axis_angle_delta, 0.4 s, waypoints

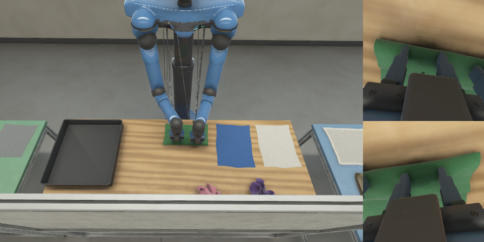R 464 -41 41, 0 0 -100, -1 -100 0, 50. L 481 93 42, 0 0 -100, 0 -100 0, 50. Base. Camera 1092 -19 1278, -54 1 -84, 0 100 1

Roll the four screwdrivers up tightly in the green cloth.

right position: -0.1 0.0 -0.3; rotation: -0.63 0.01 0.77 0.6
left position: -0.1 0.0 -0.1; rotation: 0.80 0.58 -0.16 0.5
base: 0.0 0.0 0.0
